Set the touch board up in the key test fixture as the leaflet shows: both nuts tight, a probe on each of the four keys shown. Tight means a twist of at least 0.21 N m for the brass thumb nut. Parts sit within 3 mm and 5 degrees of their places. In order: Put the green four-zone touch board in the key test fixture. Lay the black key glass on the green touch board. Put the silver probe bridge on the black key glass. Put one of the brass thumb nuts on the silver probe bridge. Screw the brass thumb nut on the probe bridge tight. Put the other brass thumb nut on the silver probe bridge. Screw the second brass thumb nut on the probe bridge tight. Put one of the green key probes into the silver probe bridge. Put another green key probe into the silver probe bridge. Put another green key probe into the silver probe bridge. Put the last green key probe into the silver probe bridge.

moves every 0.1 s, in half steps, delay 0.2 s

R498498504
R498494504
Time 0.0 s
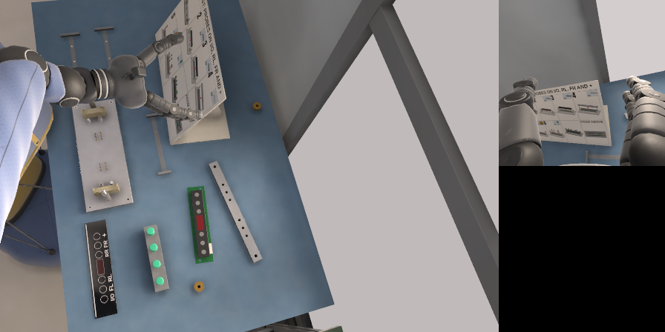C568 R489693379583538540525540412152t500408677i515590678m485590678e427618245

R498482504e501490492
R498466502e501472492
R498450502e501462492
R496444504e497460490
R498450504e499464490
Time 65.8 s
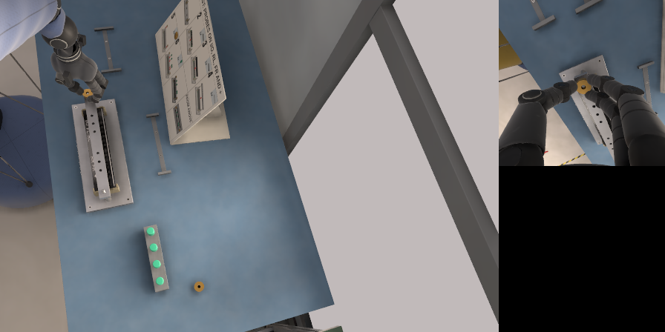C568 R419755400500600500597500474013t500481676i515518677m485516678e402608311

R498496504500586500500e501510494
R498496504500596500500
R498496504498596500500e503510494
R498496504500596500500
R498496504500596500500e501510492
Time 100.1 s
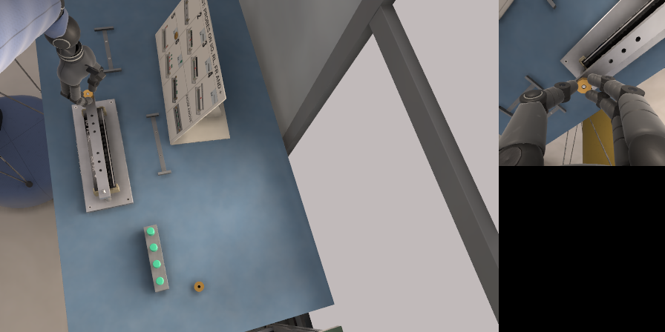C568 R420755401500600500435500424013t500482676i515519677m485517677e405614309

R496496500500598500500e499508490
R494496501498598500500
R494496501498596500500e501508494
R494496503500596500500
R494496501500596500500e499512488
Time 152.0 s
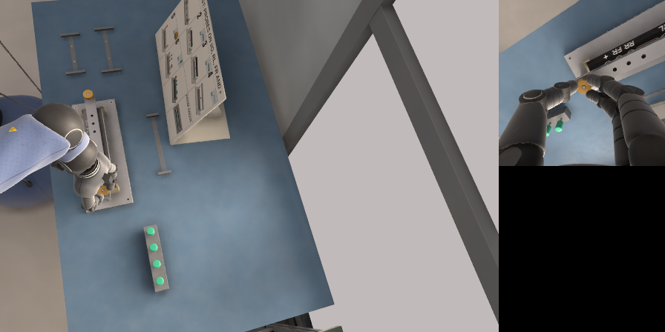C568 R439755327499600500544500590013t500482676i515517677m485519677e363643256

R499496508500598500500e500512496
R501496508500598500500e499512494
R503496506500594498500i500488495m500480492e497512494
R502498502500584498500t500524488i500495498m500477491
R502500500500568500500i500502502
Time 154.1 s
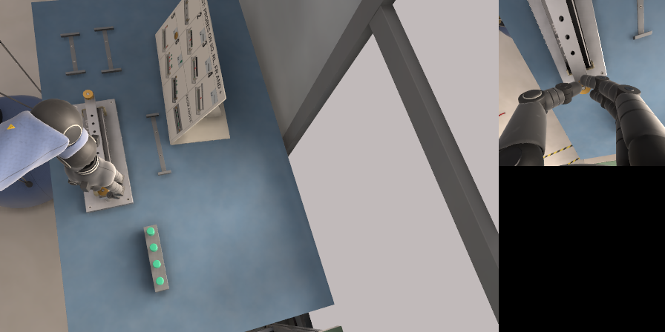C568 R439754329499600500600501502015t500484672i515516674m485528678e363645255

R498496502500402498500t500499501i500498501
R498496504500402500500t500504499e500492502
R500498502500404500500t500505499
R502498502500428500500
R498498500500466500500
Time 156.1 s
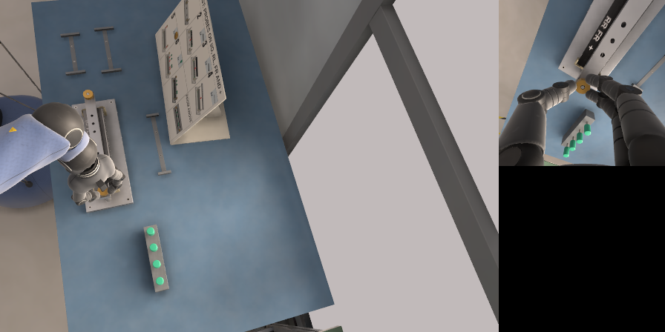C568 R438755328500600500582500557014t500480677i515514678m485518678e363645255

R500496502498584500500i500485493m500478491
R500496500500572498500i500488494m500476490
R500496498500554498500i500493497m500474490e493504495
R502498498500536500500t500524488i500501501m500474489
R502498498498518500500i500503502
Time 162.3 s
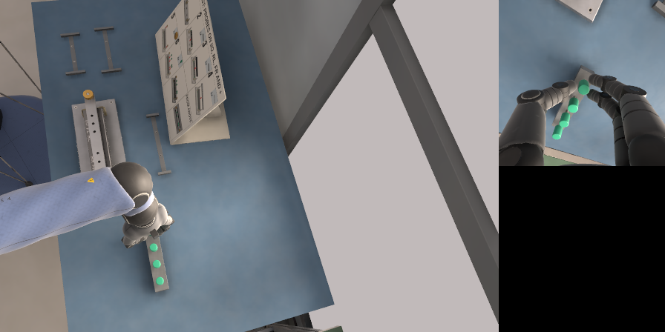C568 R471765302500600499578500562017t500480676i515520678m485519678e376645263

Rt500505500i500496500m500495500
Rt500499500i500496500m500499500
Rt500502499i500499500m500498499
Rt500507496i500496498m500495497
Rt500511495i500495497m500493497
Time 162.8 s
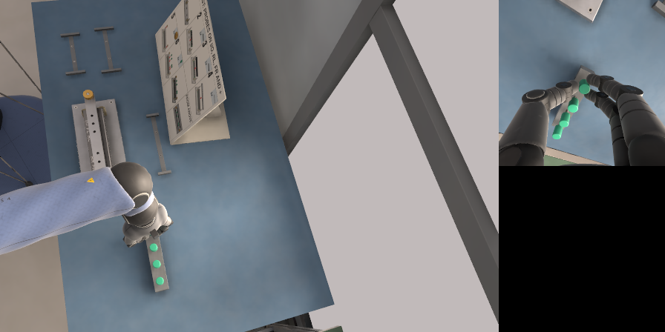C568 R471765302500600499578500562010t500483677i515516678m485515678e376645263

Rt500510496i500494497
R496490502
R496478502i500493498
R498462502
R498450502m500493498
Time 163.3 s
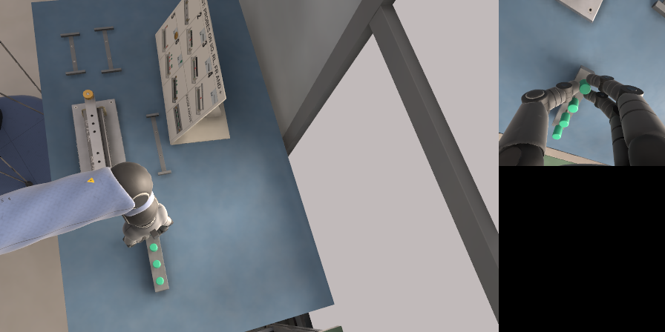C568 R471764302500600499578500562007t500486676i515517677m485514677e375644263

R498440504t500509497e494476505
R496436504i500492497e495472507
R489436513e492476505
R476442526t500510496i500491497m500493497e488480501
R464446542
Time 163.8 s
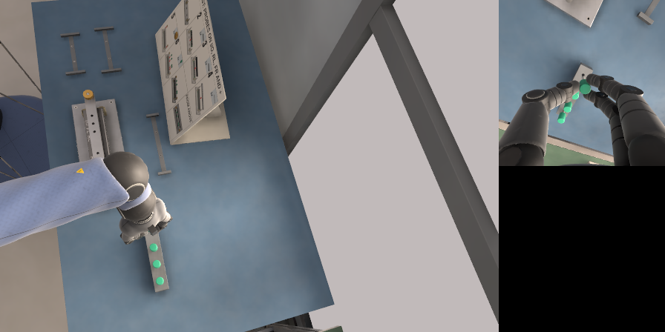C568 R471751303500600499578500562007t500486676i515517678m485513678e372638263

R449454557
R437462574500498502500
R424468586e484488496
R418474592e484482498
R418480592502498502500e485462507
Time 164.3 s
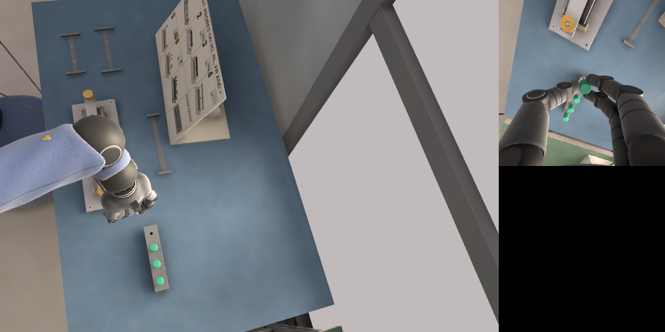C568 R458739317501600499578500563006t500486676i515517678m485513677e367633262

R426486585e491464511
R435492573e497480508
R449502559
R464508544
R475510529
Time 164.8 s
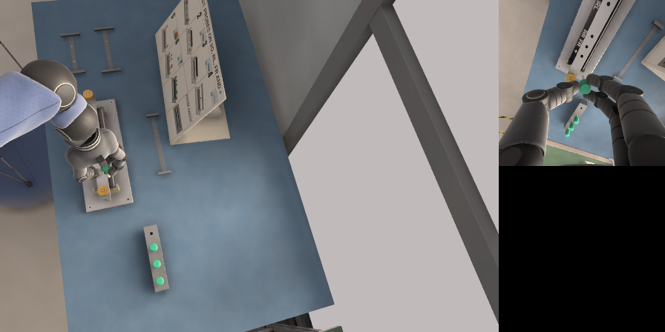C568 R439736338501600499577500564006t500486676i515517678m485513677e365625265

R485510515
R493506507
hold
R498498504
hold
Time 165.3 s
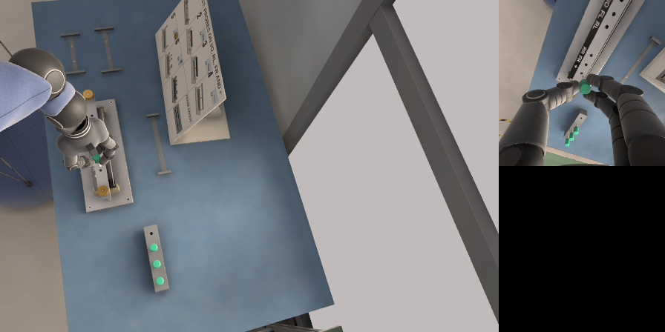C568 R435739343500600500577500564006t500486676i515517678m485513677e366626265

hold
R496506500
R492514499
R492520499
R494520501
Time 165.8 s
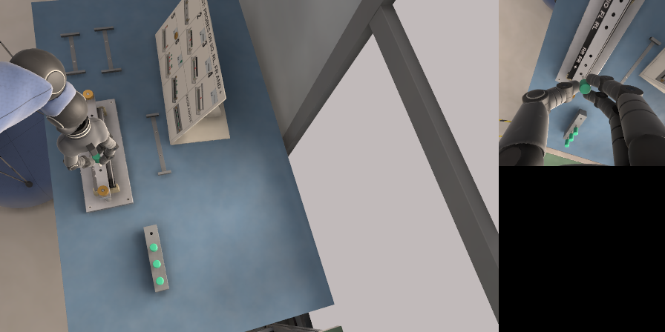C568 R435740343500600500577500564006t500486676i515517678m485513677e366628264

R498516500
R498512502e502506498
R498510502
R496506504
R496504502
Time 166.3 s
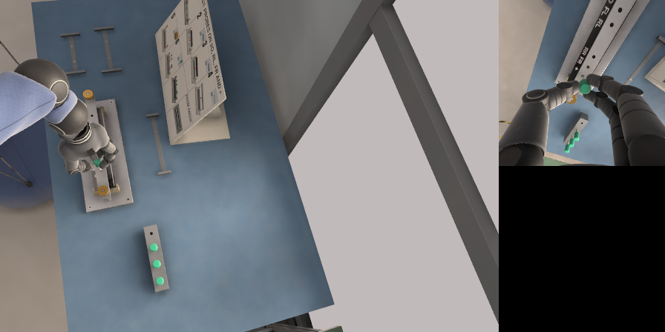C568 R434745343500600500577500564006t500486676i515517678m485513677e367629264

hold
hold
hold
R498508500
R498520498
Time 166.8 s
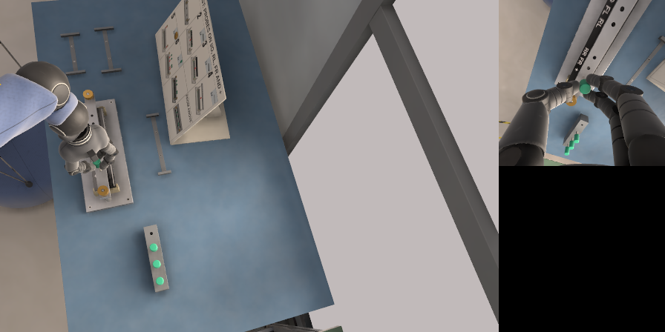C568 R434746343500600500577500564006t500486676i515517678m485513677e367630264

R498528498
R496530500
R496522500
R498512502
Rt500509496i500490496m500494498
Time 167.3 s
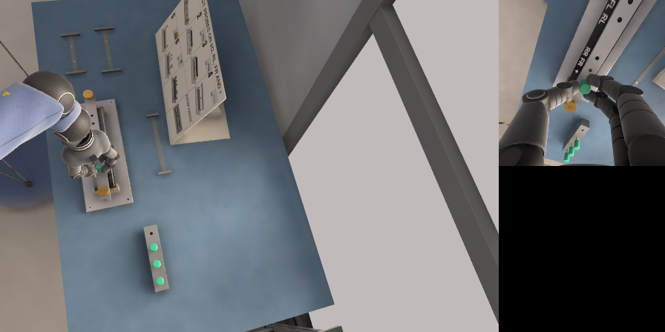C568 R434753342499600500577500564006t500486676i515517678m485513677e369634263

R498500502
hold
hold
Rt500507497i500493497m500495498
Rt500502499i500498499m500498499
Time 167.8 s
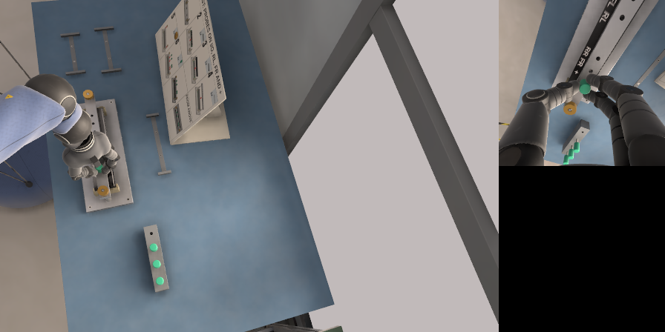C568 R434754342500600500577500564006t500486676i515516677m485513677e369634263

Rt500499500i500501500m500501500
Rt500498500i500502500m500502500
Rt500497500i500503500m500504500
Rt500496500i500504500m500505500
Rt500492500i500508500m500510500
Rt500493500i500506500m500508500
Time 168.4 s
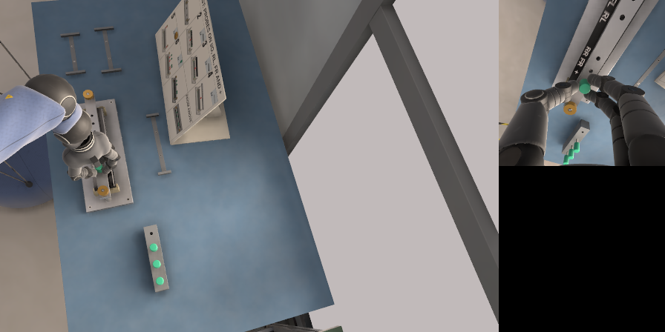C568 R434754342500600500577500564013t500483676i515520677m485516677e369634263

Rt500495500i500502500
hold
R498494502
R498486502e494492501
R496474502t500499500
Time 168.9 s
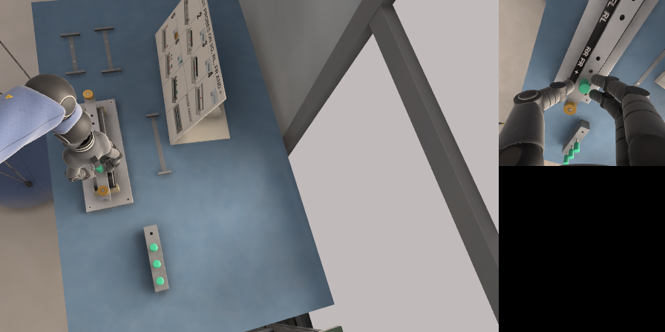C568 R434754342500600500577500564027t500475676i515525677m485525678e369634263

R498460502
R502454498498500496500
R513460485497500490500
R523470470494500482500
R536482452489500469500e455512470
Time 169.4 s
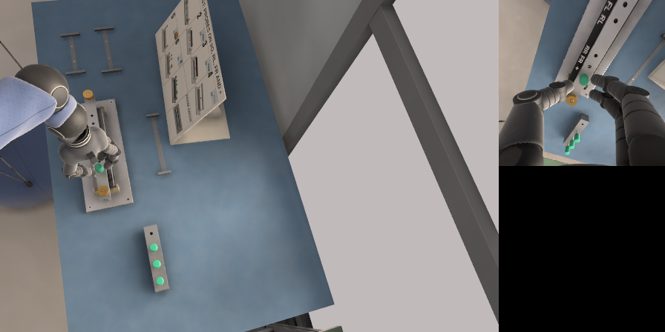C568 R435745341503600499577498564028t500474676i515525677m485525678e365630262

R546490439484500455500e446524463
R555500428481500448500e444542457
R565504419479500448500e450552459
R572508413485500469500e467550469
R578510410493502495500e488534483
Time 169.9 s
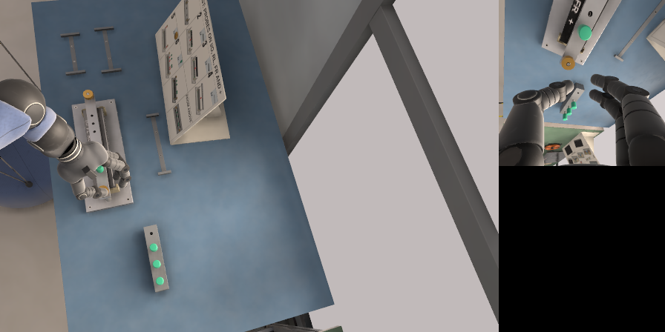C568 R450744323539591486573479565028t500474676i515524677m485525678e353637254

R576514410504502524500e518510504
R571514421514500543500e553490527
R562510434519500548500
R553510443518500544500
R540512456513500531500
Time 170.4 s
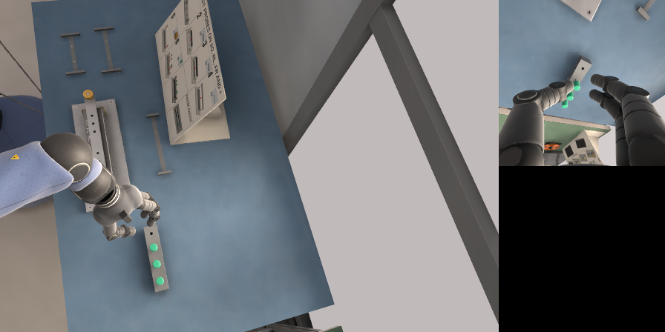C568 R469748301517598492576492564028t500474676i515524677m485525678e361638257

R527514467508500517500
R514512481503500508500
R505510491
hold
R500500502
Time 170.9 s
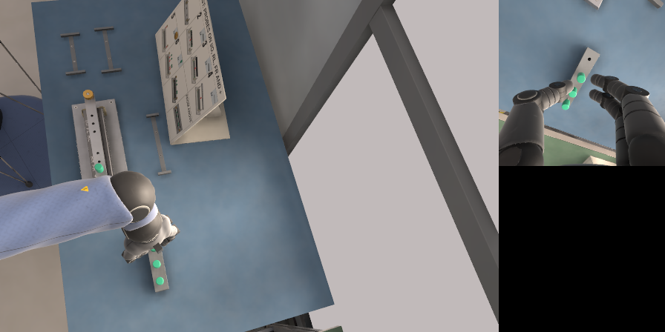C568 R475752292500600500577500564028t500474676i515524677m485525678e373638263

hold
hold
R494506501
R490516499
R490530497e506514499
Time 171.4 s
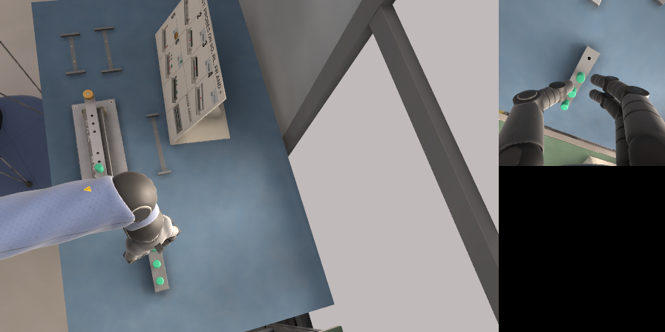C568 R475753292501600500577500564028t500474676i515524677m485525678e373639263

R494538499500500502500
R496538500
R498532502
R498520502
R496510502
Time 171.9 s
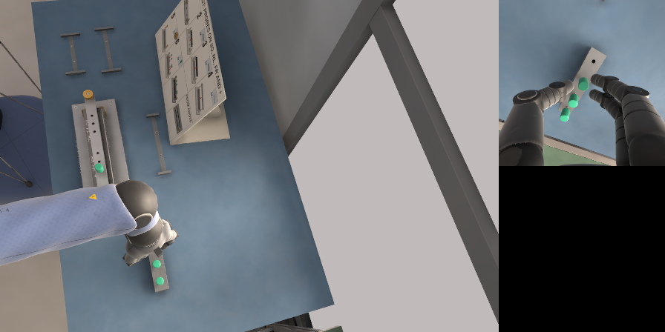C568 R474763292499600500577500564028t500474676i515524677m485525678e374643263

hold
hold
hold
Rt500504500i500496500m500496500
hold
Rt500504500
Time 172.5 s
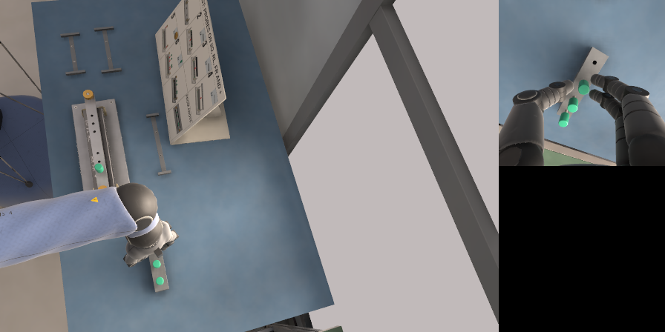C568 R474765292500600500577500564028t500474676i515524677m485525678e374644262

Rt500504500i500496500m500496500
Rt500504501m500496501
Rt500504500i500496500
Rt500505500i500496500m500495500
Rt500505500i500496501m500494500
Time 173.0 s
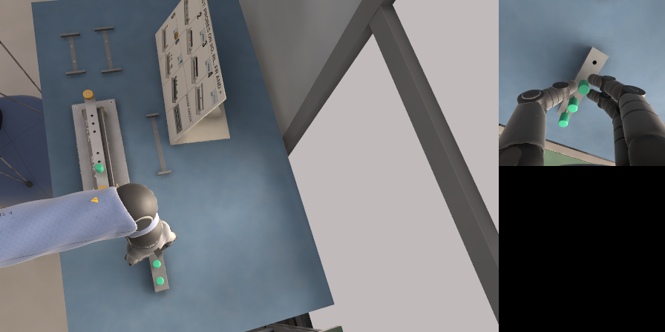C568 R474765292500600500577500564015t500481677i515518677m485519678e374644262

Rt500502500i500496501m500494500
Rt500502499i500499500m500498499
Rt500507497i500497498m500495497
Rt500511495i500494496m500493496
R498490502t500512495i500493496m500491496
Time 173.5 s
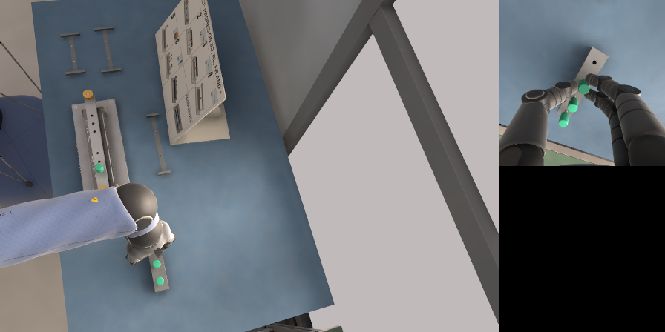C568 R474765292500600500577500564009t500483677i515515678m485515679e374644262

R498478502i500493497
R498462502m500491497
R496448502
R495442507e494478505
R489444513e492478503
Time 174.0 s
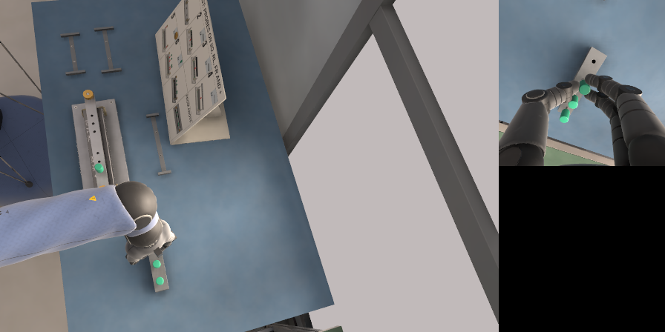C568 R474760292500600500577500564007t500485676i515514677m485515678e373641262

R479450530e490480501
R467452549e486482497
R450452569e482482496
R438450586500502500500e480482496
R431454597e482484498
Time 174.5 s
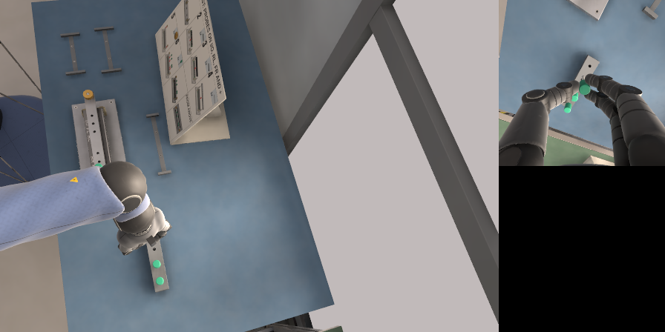C568 R469747299500600500577500564007t500486676i515514677m485515678e368635262

R427458601e488484501
R428460603e492482503
R426464604e497480506
R427468601e501480510
R429476597
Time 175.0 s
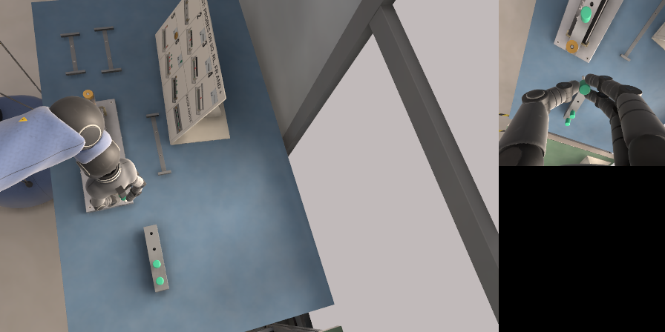C568 R451736325501600499577499563007t500486676i515514677m485515678e364629262

R440486584
R451500571
R465514550
R479524530e510510501
R489526515e508512497
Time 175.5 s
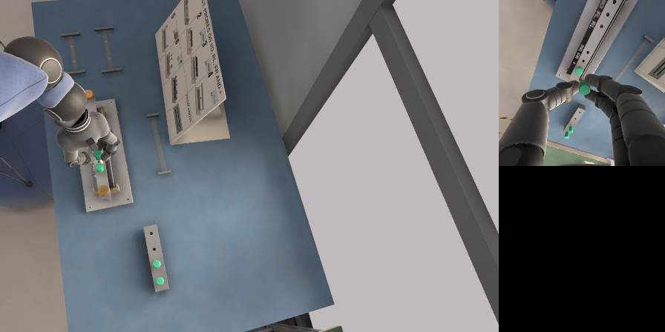C568 R435733346501600499577500563007t500486676i515514677m485515678e367625266

R495520507e504514496
R496510504
hold
hold
hold
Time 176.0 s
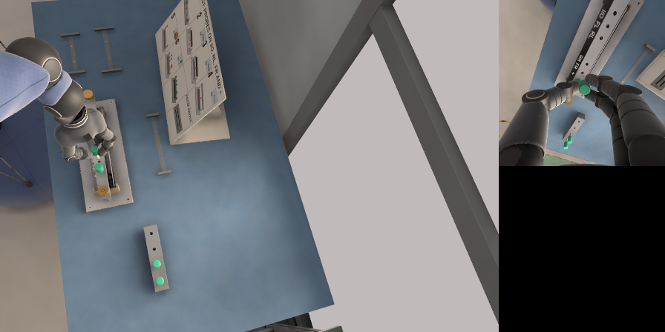C568 R433739349500600500577500563007t500486676i515514677m485515678e369627266

R498506502
R496516500
R494520501
R494520503
R496516502
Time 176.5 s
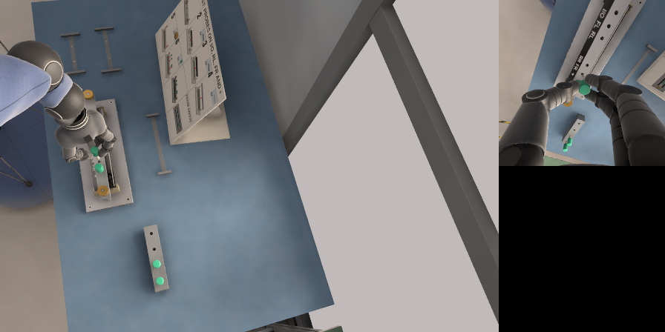C568 R433742349500600500577500563007t500486676i515514677m485515678e370629266

R498514502
R498510502
R498506502
R498502502
hold
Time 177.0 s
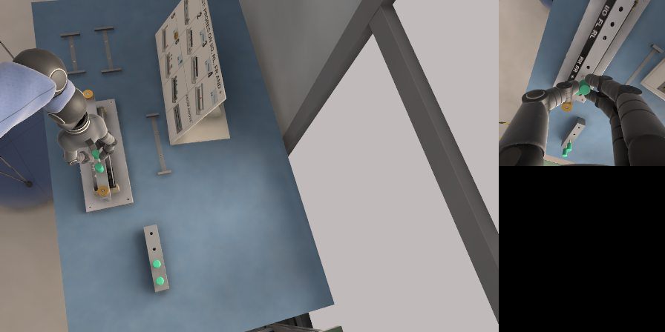C568 R433746349500600500577500563007t500486676i515514677m485515678e371631265

hold
hold
R494508503m500490496
R492520503e502510496
R494530501
R498530502
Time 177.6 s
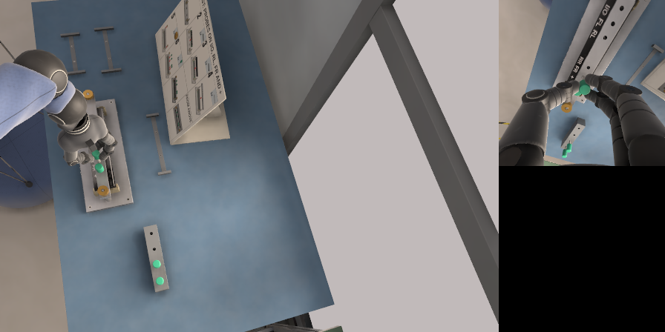C568 R432747349500600500577500563007t500486676i515514677m485515678e371632265

R498524502
R496512502
R496502502
hold
hold
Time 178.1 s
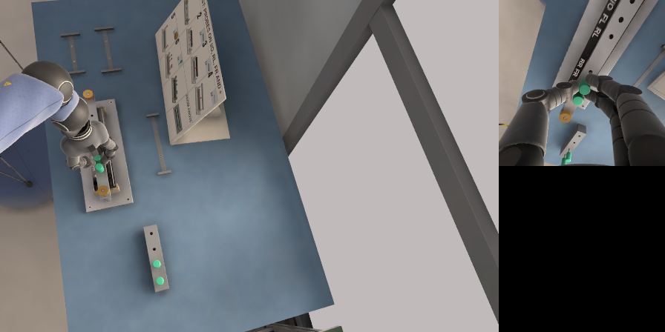C568 R432754349500600500577500563006t500486676i515514677m485515678e373634265

Rt500505498i500497499m500495498
Rt500499500i500499500m500499500
Rt500498500i500501500m500501500
Rt500498500i500503500m500503500
Rt500497500i500504500m500504500
